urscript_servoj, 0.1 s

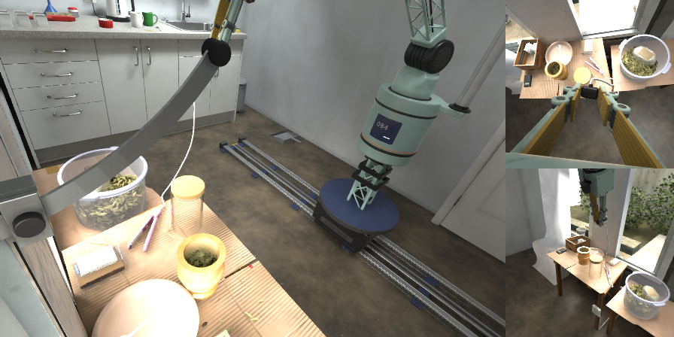R joints 19 40 80 25 42 -24, 1006 -236 524, 42 16 -89, -15 -96 -24, 35. Torso joints 123. Base. Camera 1472 426 698, -60 -57 -56, -75 65 14
servoj([0.3333, 0.6989, 1.3885, 0.4396, 0.7362, -0.4111])
rq_move(204)
set_torso([0.123])
set_base([0.000, 0.000, 0.0000])

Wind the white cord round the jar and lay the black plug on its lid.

servoj([0.2847, 0.6816, 1.4497, 0.4433, 0.7260, -0.2989])
rq_move(217)
set_base([0.000, 0.000, -0.0001])
